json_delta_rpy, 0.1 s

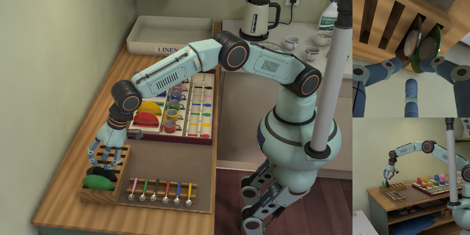R 643 404 142, 36 20 -91, 0 98 22, 28, tips 0 -22 147, 19 11 146, -19 11 147. Base. Camera 315 1126 940, 9 -77 -63, -99 -12 0

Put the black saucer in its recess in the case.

{"arm": {"position": {"x": 3.8, "y": 1.7, "z": -8.1}, "grip": 0.15, "thumb": {"thumb_x": 0.0, "thumb_y": 5.8, "thumb_z": -1.0}, "index": {"index_x": -3.8, "index_y": -1.7, "index_z": -0.2}, "middle": {"middle_x": 5.1, "middle_y": -3.1, "middle_z": -1.0}}}
